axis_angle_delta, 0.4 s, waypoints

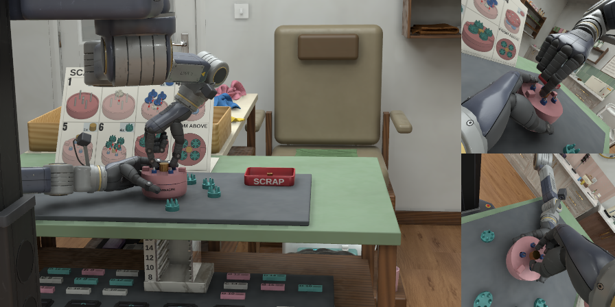R 537 -153 91, -1 1 -100, -39 92 1, 14, tips 15 27 124, 15 67 126, 7 43 74, -10 40 66, -22 39 59. L 535 -153 54, -11 -96 -25, -97 16 -20, 96, tips 15 10 123, 23 -106 124, 5 -102 126, -12 -101 123, -28 -97 106. Base. Camera -1136 -505 485, 97 12 -22, 12 -99 -1

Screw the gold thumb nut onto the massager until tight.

right position: 0.1 0.0 -0.1; rotation: 0.04 0.26 -0.96 0.2; gripper: 0.0; thumb: 0.1 0.9 -0.1; index: 0.1 -1.3 -0.2; middle: 0.0 0.0 -0.1; ring: 0.0 0.0 0.0; little: 0.0 0.0 -0.1
left position: -0.1 0.0 -0.4; rotation: 0.51 0.80 -0.30 0.9; gripper: 8.4; thumb: -0.2 -1.1 0.2; index: -0.4 0.7 0.2; middle: 0.0 1.1 0.1; ring: 0.2 0.4 0.1; little: 0.0 -0.1 -0.1
base: 0.0 0.0 0.0
